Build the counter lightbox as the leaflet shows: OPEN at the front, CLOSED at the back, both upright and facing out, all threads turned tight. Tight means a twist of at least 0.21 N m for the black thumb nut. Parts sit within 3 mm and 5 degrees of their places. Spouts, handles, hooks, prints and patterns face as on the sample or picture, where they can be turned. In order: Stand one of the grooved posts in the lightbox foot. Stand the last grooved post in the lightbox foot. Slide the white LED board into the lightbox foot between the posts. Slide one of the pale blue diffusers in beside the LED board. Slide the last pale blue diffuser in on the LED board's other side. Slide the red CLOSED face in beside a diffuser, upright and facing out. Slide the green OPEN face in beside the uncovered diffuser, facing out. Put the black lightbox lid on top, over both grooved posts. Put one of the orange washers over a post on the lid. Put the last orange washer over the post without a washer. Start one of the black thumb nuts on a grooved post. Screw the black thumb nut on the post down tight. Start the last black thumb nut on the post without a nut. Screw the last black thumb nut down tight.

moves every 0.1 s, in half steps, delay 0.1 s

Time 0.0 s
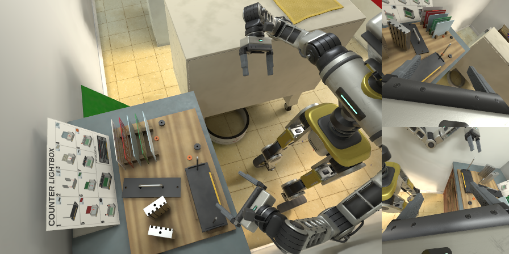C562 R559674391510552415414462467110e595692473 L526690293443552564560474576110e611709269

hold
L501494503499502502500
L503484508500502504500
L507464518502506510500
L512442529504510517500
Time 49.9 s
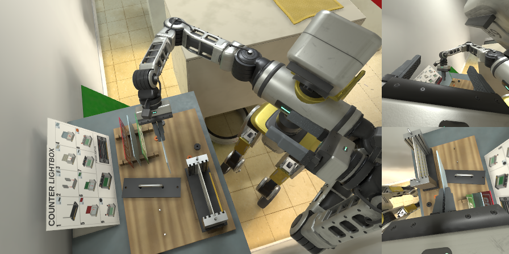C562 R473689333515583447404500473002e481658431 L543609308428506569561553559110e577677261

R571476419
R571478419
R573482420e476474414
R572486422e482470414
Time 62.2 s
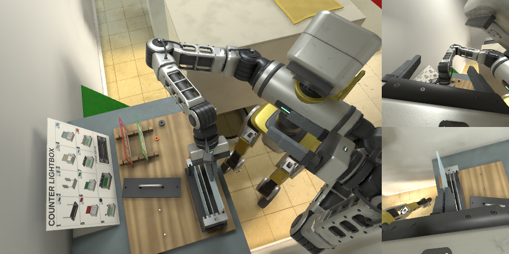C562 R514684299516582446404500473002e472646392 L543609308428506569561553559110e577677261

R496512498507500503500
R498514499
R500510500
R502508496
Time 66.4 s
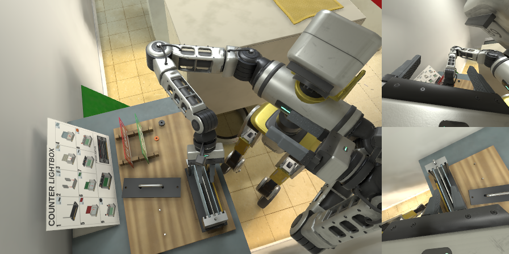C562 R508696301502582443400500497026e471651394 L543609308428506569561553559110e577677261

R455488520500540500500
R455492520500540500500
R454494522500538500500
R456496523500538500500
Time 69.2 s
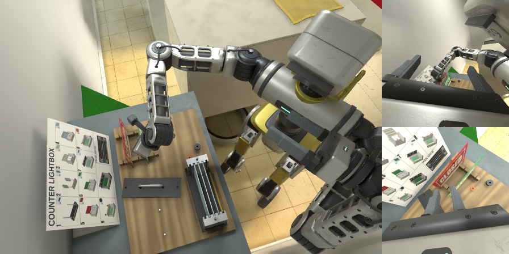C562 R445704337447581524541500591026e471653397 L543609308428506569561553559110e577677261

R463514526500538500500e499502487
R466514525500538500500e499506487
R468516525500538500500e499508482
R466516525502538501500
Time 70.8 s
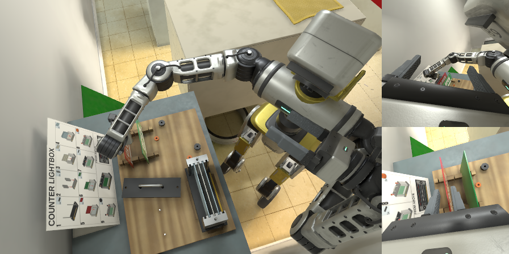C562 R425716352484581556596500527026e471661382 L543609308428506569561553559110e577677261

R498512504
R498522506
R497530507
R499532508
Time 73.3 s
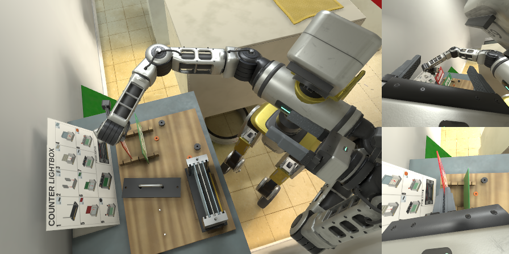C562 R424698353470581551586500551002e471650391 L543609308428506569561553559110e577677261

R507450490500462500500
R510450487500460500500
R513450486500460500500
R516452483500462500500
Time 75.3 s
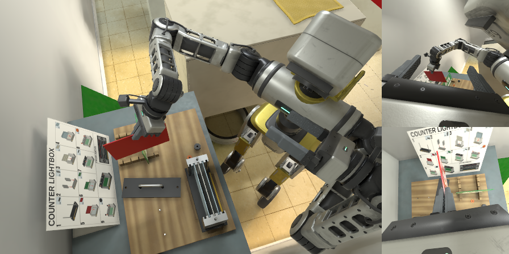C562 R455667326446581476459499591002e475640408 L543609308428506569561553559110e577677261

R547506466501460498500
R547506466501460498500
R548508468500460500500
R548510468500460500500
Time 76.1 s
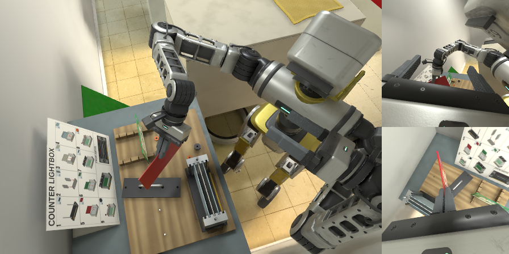C562 R475671312469581451415500553002e474643407 L543609308428506569561553559110e577677261

R547516470500462500500
R547516470500460500500
R547518470500460500500
R545518471500460500500
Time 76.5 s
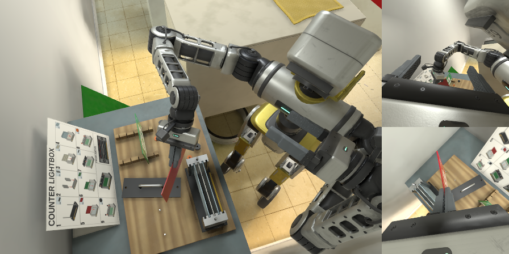C562 R485674306484581444404499527002e473645404 L543609308428506569561553559110e577677261

R546520474500460500500e497502481
R546520474500462500500e497504477
R546522474500462500500e496508474
R542526477501462498500
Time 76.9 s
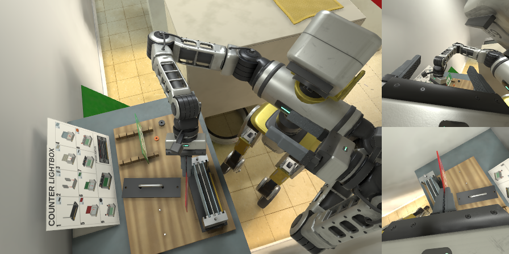C562 R495678300501581442400499498002e472646399 L543609308428506569561553559110e577677261

R531526483501468498500
R522520490498476499500
R510512496500486500500
R503504499500496500500
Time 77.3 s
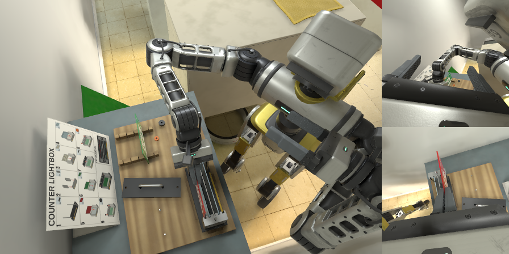C562 R502683296515581444403500474002e471649394 L543609308428506569561553559110e577677261

hold
hold
R499504502504500502500
R497510501507500503500
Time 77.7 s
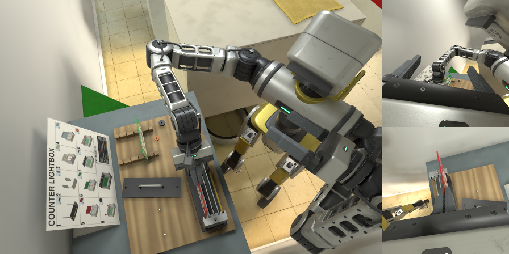C562 R503684295516581444404500472002e471649394 L543609308428506569561553559110e577677261

R498514499
R500512500
R502510496
R503506493
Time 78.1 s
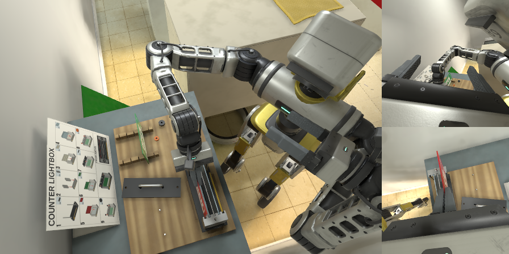C562 R502686295515583447404499472002e471649393 L543609308428506569561553559110e577677261

R502508494498500499500
R500510500496500498500
R498512506494500498500
R497514507494500498500
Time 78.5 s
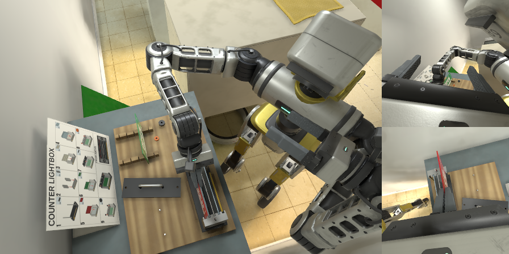C562 R503688295515583446404499472002e471650392 L543609308428506569561553559110e577677261

R500510506
hold
hold
R500500500
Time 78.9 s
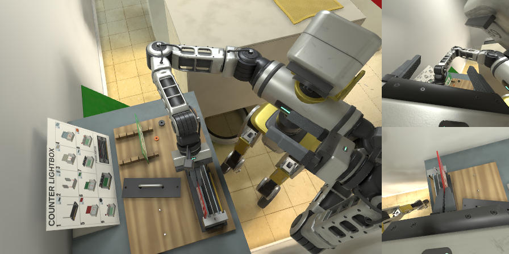C562 R502690296516581444404500473002e471652395 L543609308428506569561553559110e577677261

hold
R500510500
R500522500
R500542500
R500560500
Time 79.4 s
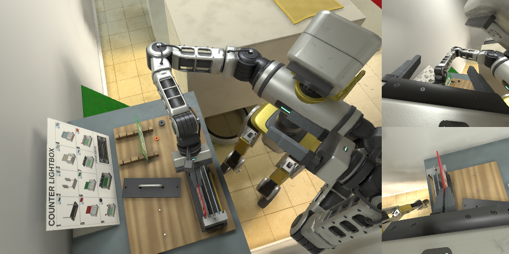C562 R502692296516581444404500473002e471653395 L543609308428506569561553559110e577677261

R499582502
R499592502e499532497
R500586500
R500570500
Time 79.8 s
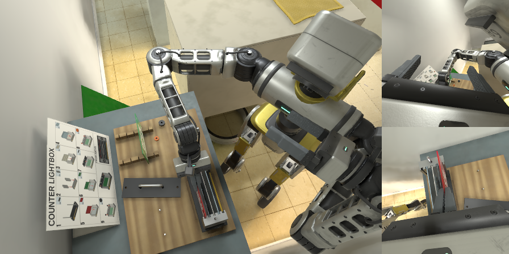C562 R502708296516581444404500472002e470660395 L543609308428506569561553559110e577677261

R500546500
R500524500
hold
hold
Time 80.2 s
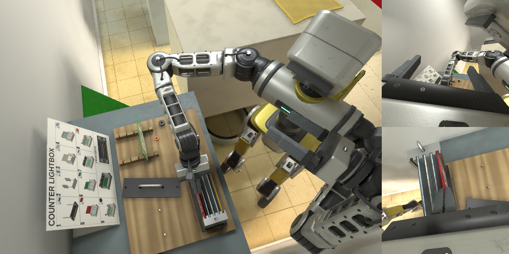C562 R502719296516581444404500472002e470664394 L543609308428506569561553559110e577677261

hold
R499502502500500500510
R500502500500500500506
hold
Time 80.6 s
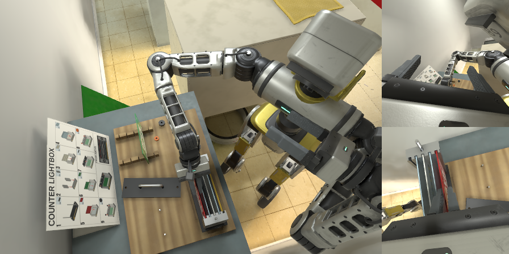C562 R502719296516581444404500473007e470664394 L543609308428506569561553559110e577677261

R500500500
hold
hold
R500486500
R500470500
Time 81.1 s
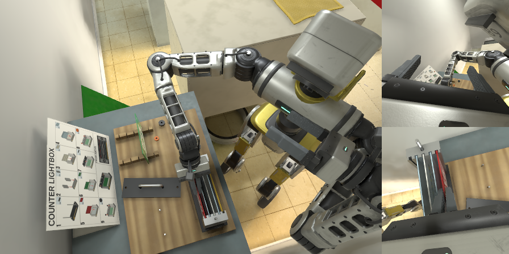C562 R502719296516581444404500473005e470664395 L543609308428506569561553559110e577677261

R500444500
R497428501500500500520
R488430512
R472446530
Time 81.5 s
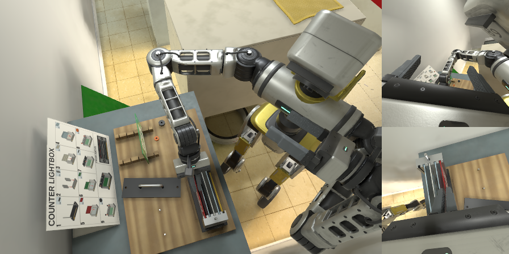C562 R502707296516581444404500473005e470660395 L543609308428506569561553559110e577677261

R450468552
R432486569502500501500e514494584
R423498578
R421504579
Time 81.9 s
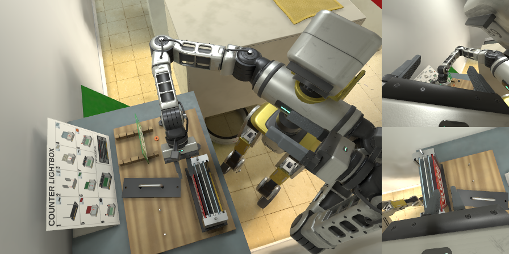C562 R490701308515581444404499473025e472658408 L543609308428506569561553559110e577677261

R423510580
R423512578502500501500
R423516578
R422518578
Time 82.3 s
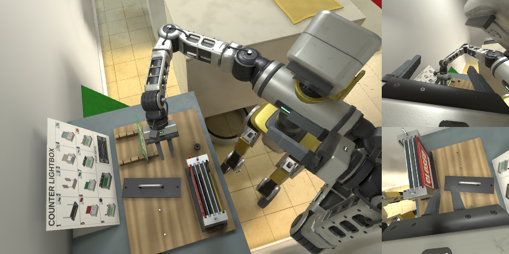C562 R474703325515582445404500473025e478660425 L543609308428506569561553559110e577677261

R421520579
R423522578502500501500
R423524578
R424526576
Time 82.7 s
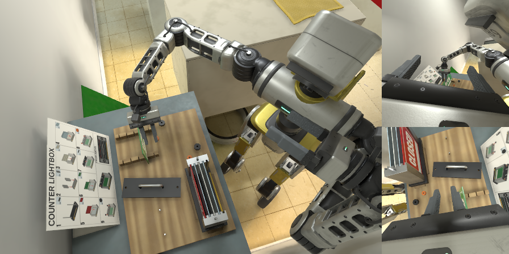C562 R457707342515582445404500473025e483661435 L543609308428506569561553559110e577677261

R430530573502500501500
R439532563
R458530543
R477524523502500501500
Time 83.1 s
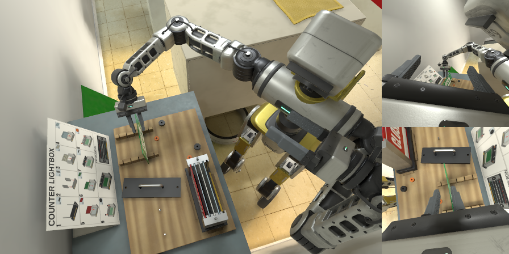C562 R443713356515582445404500473025e485661437 L543609308428506569561553559110e577677261

R490514509
hold
hold
hold
R501506498
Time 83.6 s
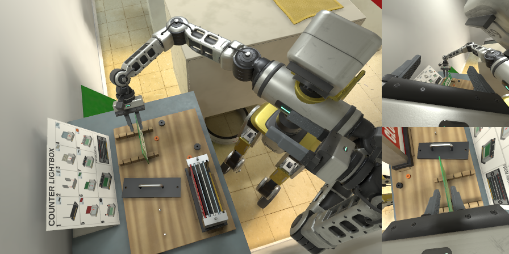C562 R441716358515583446404500473025e485661437 L543609308428506569561553559110e577677261

R502512496
R502522494
R503530493
R504532491
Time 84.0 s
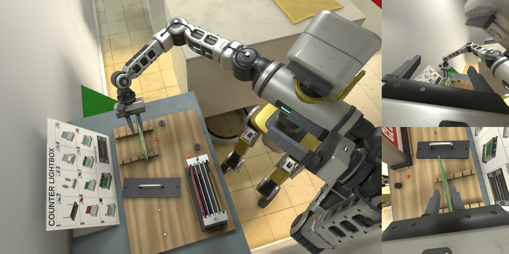C562 R441719357515583446404500473025e485662436 L543609308428506569561553559110e577677261

R503528493
R502522494
R500512496
R501506498
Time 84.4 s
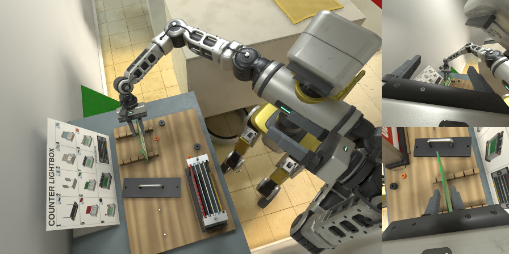C562 R442725356515583446404500473025e484663435 L543609308428506569561553559110e577677261

R500502500
hold
R500498500500500500474
hold
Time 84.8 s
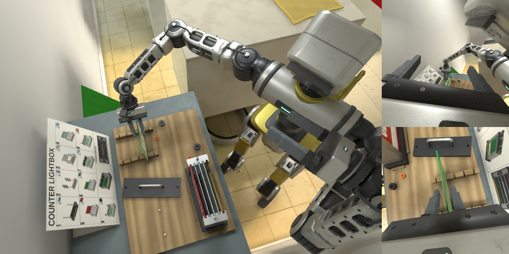C562 R442725356515583446404500473024e484663435 L543609308428506569561553559110e577677261

R500500500
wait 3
R500488500
R500474500
R500452500
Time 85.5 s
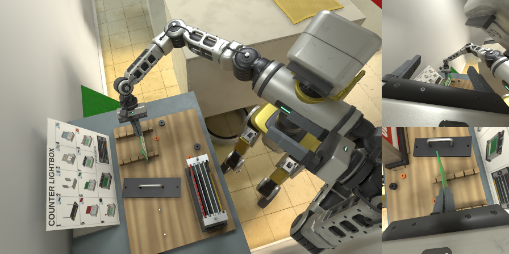C562 R442724356515583446404500473002e484663435 L543609308428506569561553559110e577677261

R500432500
R506412496
R515404489
R532406476
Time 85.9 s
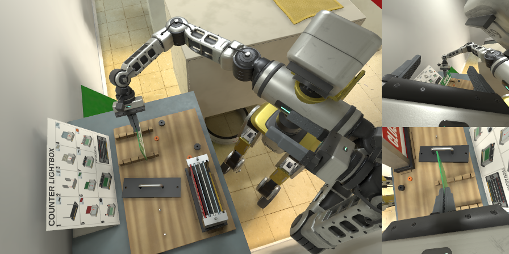C562 R442711356515583446404500473002e485661437 L543609308428506569561553559110e577677261

R548416464
R563428453
R570440447
R576448443e489486485 Le501500498
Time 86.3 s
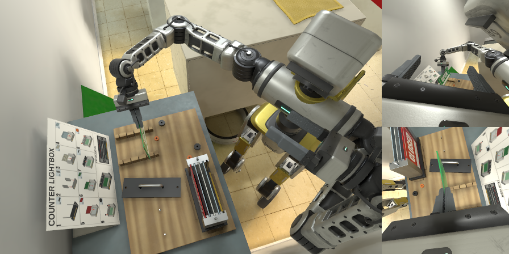C562 R452693349515583446404500473002e485659436 L543609308428506569561553559110e577677261

R579456442
R580460440
R582466439
R583470437
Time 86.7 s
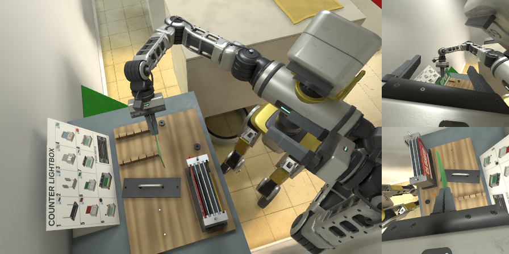C562 R468683337515583446404500473002e482657432 L543609308428506569561553559110e577677261

R585474438
R585476438
R586480436e476474433
R586486436e478470428
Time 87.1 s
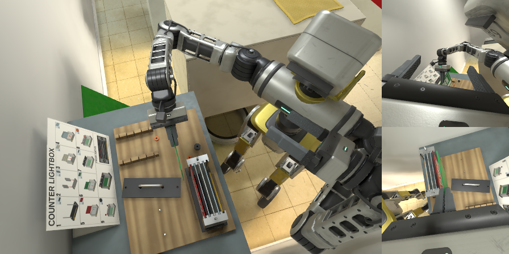C562 R486677323515583446404499473002e477654422 L543609308428506569561553559110e577677261

R586490436e482468425
R585498438
R583506437
R574524444
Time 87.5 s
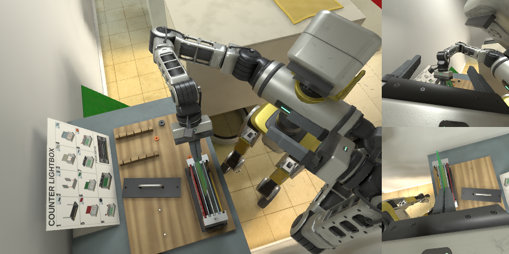C562 R505675310515583446404499473002e473647405 L543609308428506569561553559110e577677261

R560536456
R537538474
R515530489
R503518497
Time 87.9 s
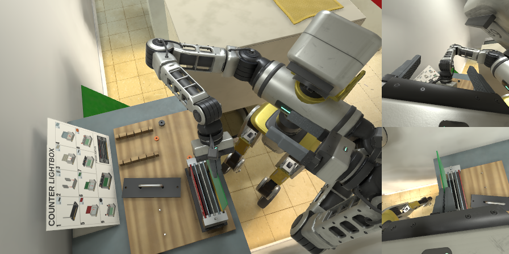C562 R517682300515583446404499473002e472646391 L543609308428506569561553559110e577677261

hold
hold
hold
R500504500504500500500
R500510500506500500500
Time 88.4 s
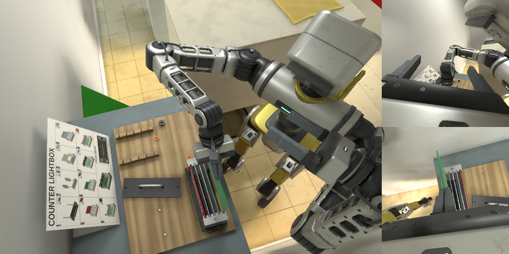C562 R518684300515583446404500473002e472647390 L543609308428506569561553559110e577677261

R500512500506500502500
R501512498
R502508494
R501506492
